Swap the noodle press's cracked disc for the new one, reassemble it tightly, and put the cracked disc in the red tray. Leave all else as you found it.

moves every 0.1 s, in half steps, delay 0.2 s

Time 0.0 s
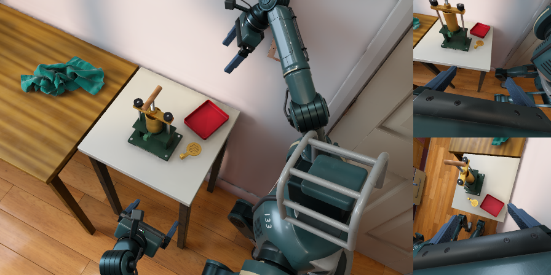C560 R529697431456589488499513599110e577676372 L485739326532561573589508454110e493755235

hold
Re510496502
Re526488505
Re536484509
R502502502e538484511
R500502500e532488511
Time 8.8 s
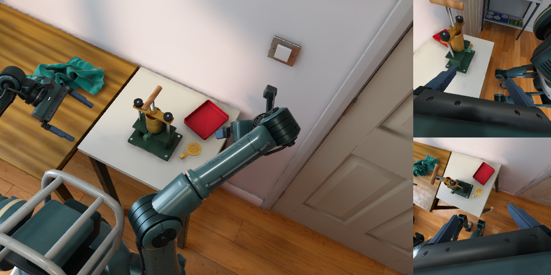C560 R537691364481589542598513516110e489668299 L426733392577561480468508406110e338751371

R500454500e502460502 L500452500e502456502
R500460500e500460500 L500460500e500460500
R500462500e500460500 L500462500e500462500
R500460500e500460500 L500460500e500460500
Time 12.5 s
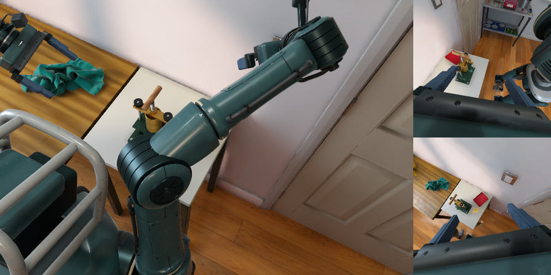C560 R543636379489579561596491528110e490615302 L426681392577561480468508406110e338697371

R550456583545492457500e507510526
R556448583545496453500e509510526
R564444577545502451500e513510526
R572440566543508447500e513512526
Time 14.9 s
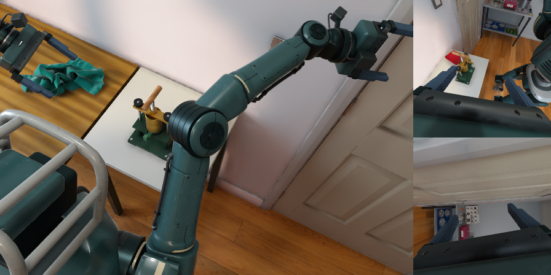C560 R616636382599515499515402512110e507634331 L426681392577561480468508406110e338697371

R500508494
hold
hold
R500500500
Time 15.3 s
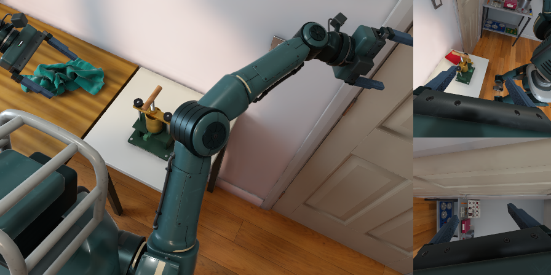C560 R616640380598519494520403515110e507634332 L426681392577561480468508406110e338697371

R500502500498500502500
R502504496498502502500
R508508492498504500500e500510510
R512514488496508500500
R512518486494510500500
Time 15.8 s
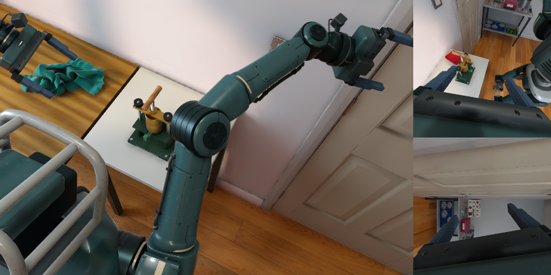C560 R617640379598520493521403515110e508634332 L426681392577561480468508406110e338697371

R516520482492510500500
R517524478490512500500e508522518
R517528474490516500500e509530524
R517530472488516500500e511532524
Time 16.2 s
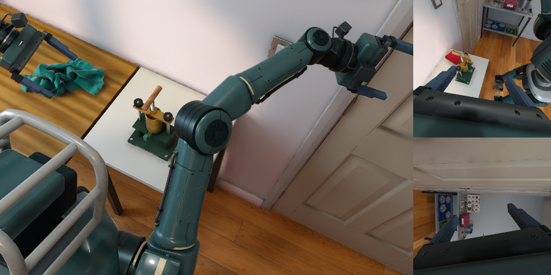C560 R620644376597519485522404519110e509637334 L426681392577561480468508406110e338697371

R519530468486518500500e515534522
R517532466486520500500e517540524
R515534466484520500500e515542524
R513534466482522500500e517548524
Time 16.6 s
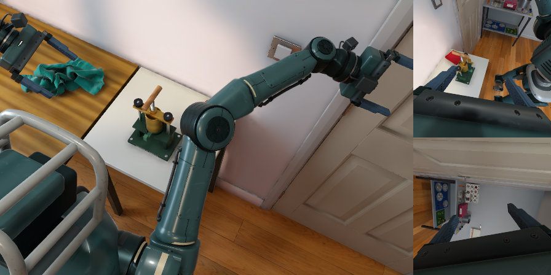C560 R624651369594517470525407525110e512644339 L426681392577561480468508406110e338697371

R509532466480522498500e519554526
R507536468480522496500e517560524
R503536470480522496500e517564524
R499534474478522497500e516566520
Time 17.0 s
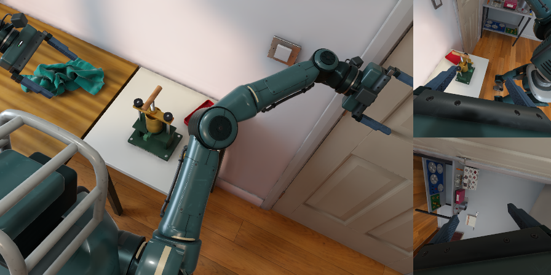C560 R627659361588512453530411534110e515655344 L426681392577561480468508406110e338697371

R493534476476522497500e518570520
R491534478476524495500e518574512
R487528478476524489500e516578508
R487512474475524479500e520580504
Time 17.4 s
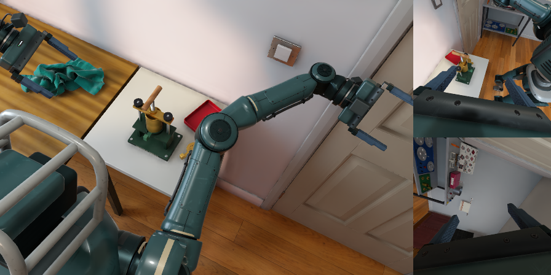C560 R626667355579500438534417543110e518669349 L426681392577561480468508406110e338697371

R485488464475524467500e520576500 Le500500500
R479456456477522451500e524568491
R469418453476518431500 Le504506504
R453376455472510413500
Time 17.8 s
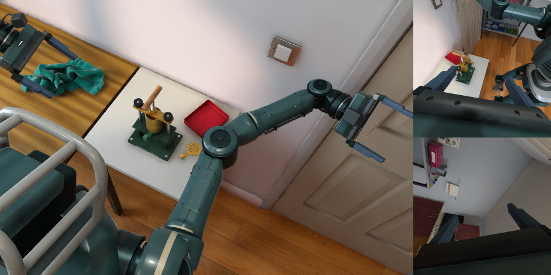C560 R623667348563473428526419553110e523686350 L426681392576561480468508406110e337696370

R433358462468502403500
R418360480462494401500e537532477
R406368500454488405500e537520477
R396382518446484413500e535518477
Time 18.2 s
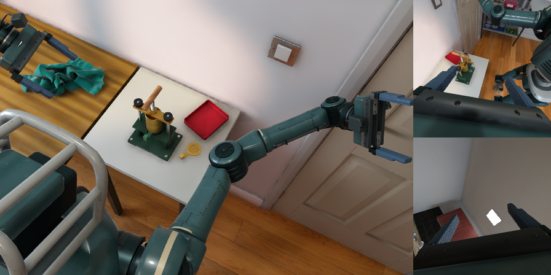C560 R612640339525427436477432569110e530697346 L426681392576561480468509406110e338697371

R391400535436480421500e533518477
R387420553428480430500e535516475
R388444569423482438500e535514473
R392468581419484446500e531512473
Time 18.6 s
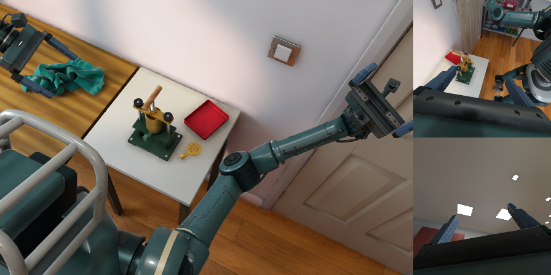C560 R589616345476406474440493580110e537702342 L426681392577561480468508406110e338697371

R398490590413488456500e533512471
R406512596409494466500e531514471
R418532600409500476500e529516469
R432550600412506484500e529512469
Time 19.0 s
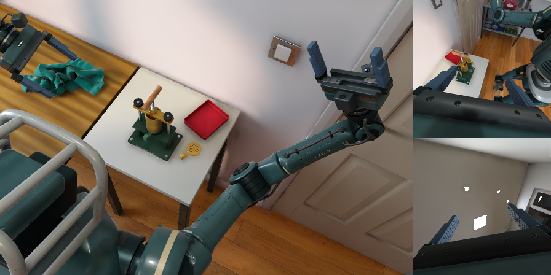C560 R566610363443422525441560554110e544705336 L426681392577561480468508406110e338697371

R446564595414514490500e529510467
R460576589416522496500e529508467
R472586581422528502500e527508467
R482592570430532504500
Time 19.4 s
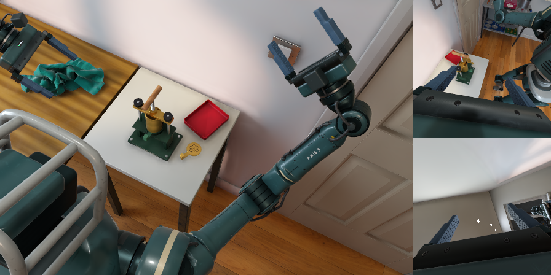C560 R552622385439461569450587505110e550708329 L426681392577561480468508406110e338697371

R487596562436536505500
R491600554442540507500e523504467
R489604548446540507500e523500467
R483608540452538505500e519494474
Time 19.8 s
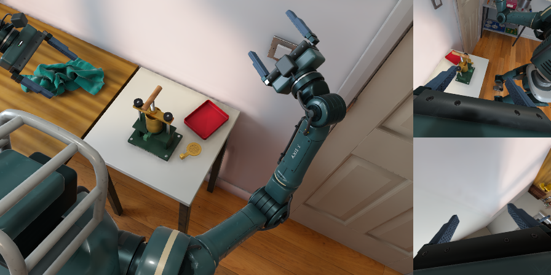C560 R548643400461502592444579474110e555710322 L426681392577561480468508406110e338697371

R475608533456530499500e516490482
R463604525460518495500e514482488
R456598517460506491500e510476496
R452592507460496487500e506474502
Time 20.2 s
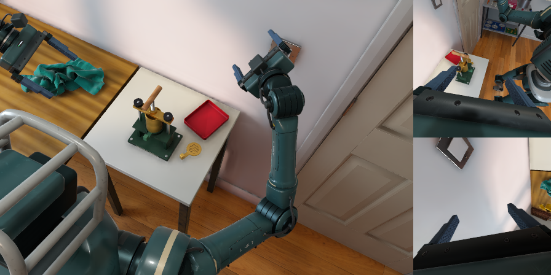C560 R543666409485535592435567464110e560709317 L426681392576561480468508406110e338697371

R450588499460490485500e504470506
R454582493460486485500e500466512
R462576485460482485500e500468510
R469572479460482487500e498468512
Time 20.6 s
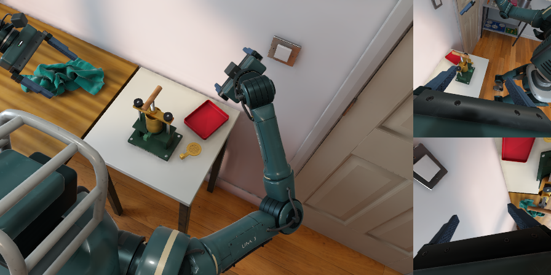C560 R533686410487562577443559443110e561703317 L426681392577561480468508406110e338697371

R477566475462486487500e498470510
R485560472464488487500e498470508
R491552470466488487500e500470504
R497548468468490487500e498474506
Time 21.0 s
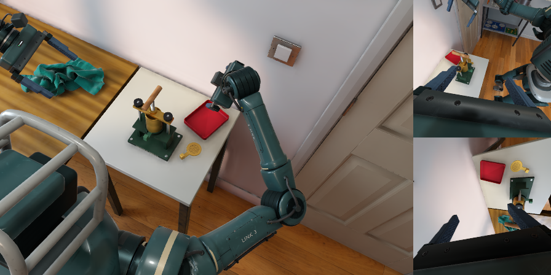C560 R526702405486583554456543421110e561696319 L426681392577561480468508406110e338697371

R503542468470492489500e500474502
R507536470472494491500e500476502
R509530470474494491500e500480502
R509526470476496493500e498482502 Le498500498
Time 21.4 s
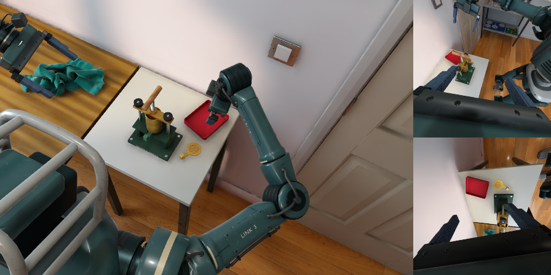C560 R526712399491595531465526410110e561690320 L426681392577561480468508406110e338697371

R511522472480498492500e498480502
R511520474482498492500e498484502
R511514478482498494500e498488502
R510510482486498496500e498484502
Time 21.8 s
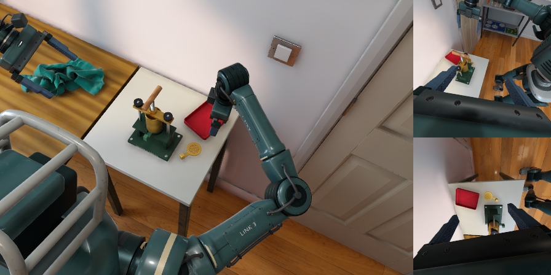C560 R528718392496599514469513406110e560686320 L426681392577561480468508406110e338697371

R508510482488498496500e498488502
R508508486490500496500e498492502
R506506490492500498500e500496500
R504504492494500498500e500496500
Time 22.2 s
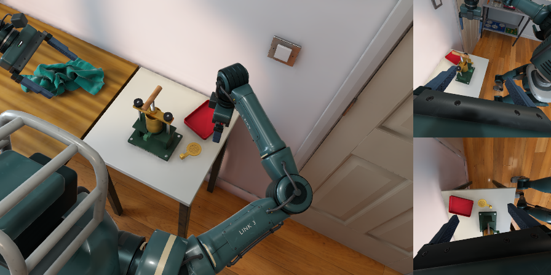C560 R530720388499600504471503404110e560683320 L426681392577561480468508406110e338698371

R504502496e500498500
Re500500500
R500500500
hold
hold
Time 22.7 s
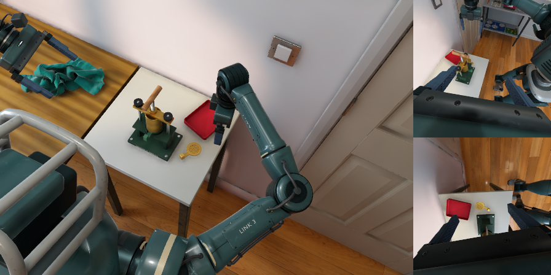C560 R531721387500600500470500404110e560682320 L426681392576561480468508406110e338697371

L512516506504504508460
L526534513508508516460
L540550521511512524460
L549560525515514528460
L551564527517514530460
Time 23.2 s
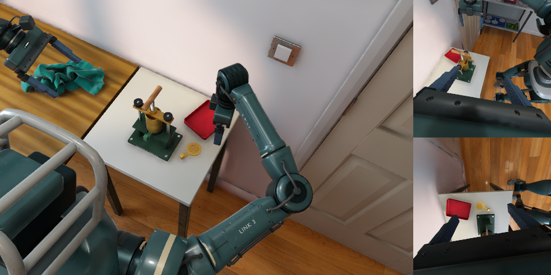C560 R531721387500600500470500404110e560682320 L429684393572566479465509407096e341697373

L549564529517514530467
L549564529517514530500
L549564529517514530500
L549562529517516532500
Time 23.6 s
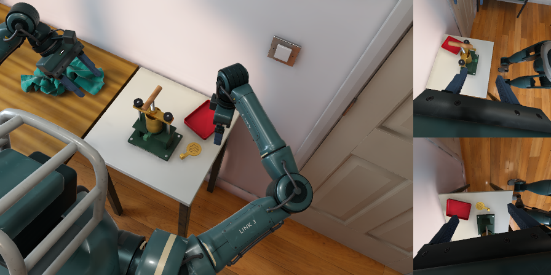C560 R531721387500600500470500404110e560682320 L439698399554582481452511413060e355696382

L551562527515516532500
L551562527517514530500e568474516
L549562529517514530500e568468512
Re500498500 L547558531517514530500
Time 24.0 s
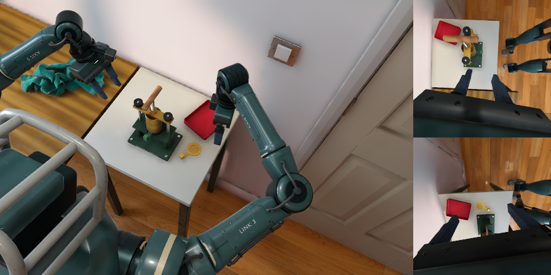C560 R531721387500600500470500404110e560682320 L450712405530594486440508420045e371694387

L547556529517514528500
L537546523513512522500
L526532517508516514500
L514516510506550506500
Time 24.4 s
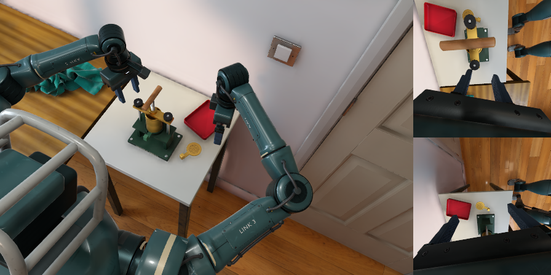C560 R531720387500600500470500404110e560682320 L460725412507600496430502428045e388689389

L504506502504588502500
L500500500502606500500
L500498500500610498500
L500500500498610498500
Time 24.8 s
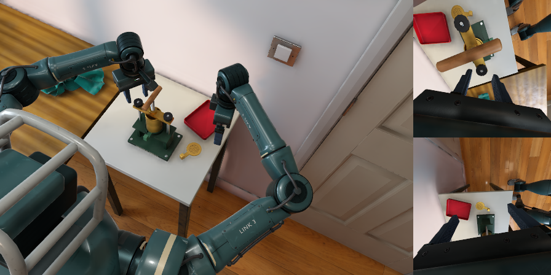C560 R531721387500600500470500404110e560682320 L464730414499600500409500459045e395689389

L500500500500610500500
L500500500502610500500
L500500498500602500500
L500500500500564500500
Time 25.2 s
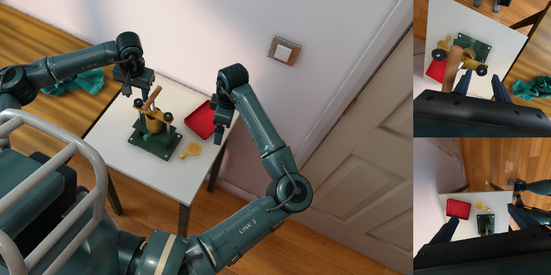C560 R531721387500600500470500404110e560682320 L464730414500600500408500540045e394688389

L500500500500524500500
hold
hold
L500512502500506500495
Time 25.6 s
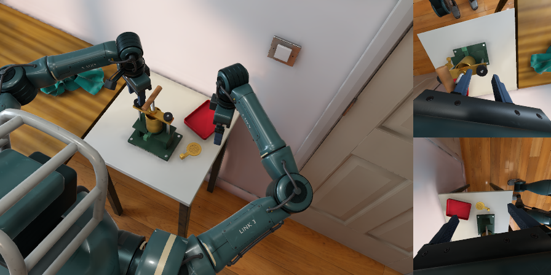C560 R531721387500600500470500404110e560682320 L464730414500600500439500579045e394687389

L502526502502512500500
L502530502502510500500
L500526500500506500500
L500524500
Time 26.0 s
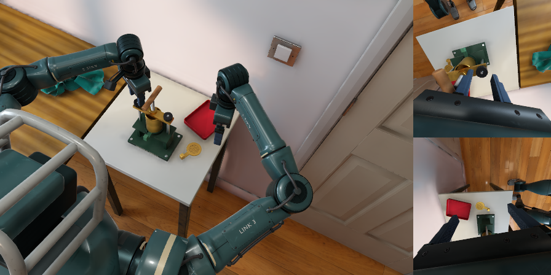C560 R531721387500600500470500404110e560682320 L464732414500600500443500582040e394689389

L500520500
L500512500
hold
hold
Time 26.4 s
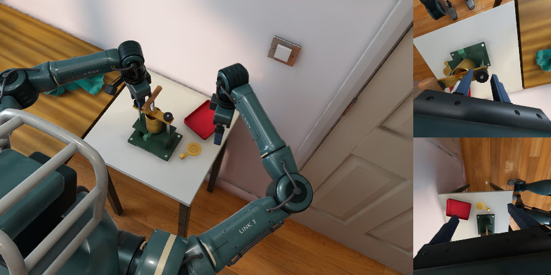C560 R531721387500600500470500404110e560682320 L464738414500600500445500583040e394691389

L500500500500500500460
hold
hold
hold
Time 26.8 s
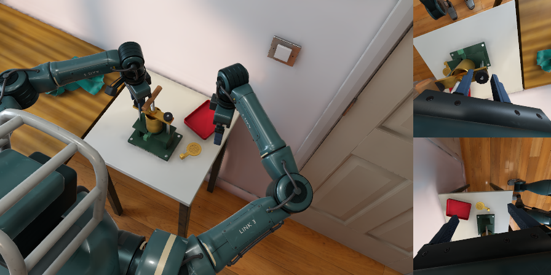C560 R531721387500600500470500404110e560682320 L464738414500600500445500583038e394691389

L500500500500494500500
L500500500500456500500
L500500500500414500500e504510500
L500500500500394500500
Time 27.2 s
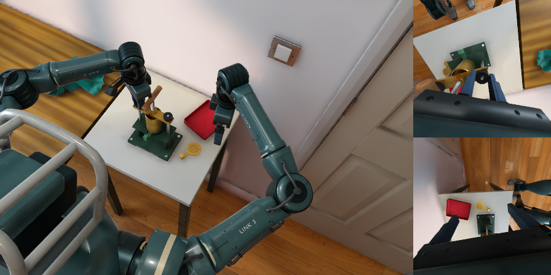C560 R531721387500600500470500404110e560682320 L464738414500600500444500583028e394691389

L500500502500390500500
L500500502500390500500
L500500502500390500500
L500500500500392500500
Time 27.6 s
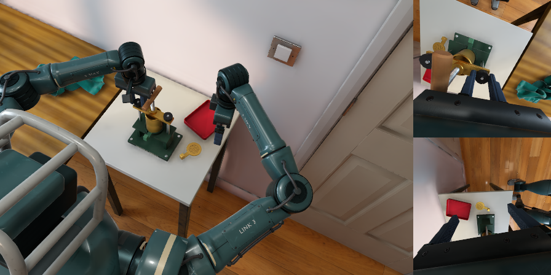C560 R531721387500600500470500404110e560682320 L464738414500600501403500525028e394693389

L500500500500392500500
L500500500500392500500
L500500502500392500500
L500500502500392500500
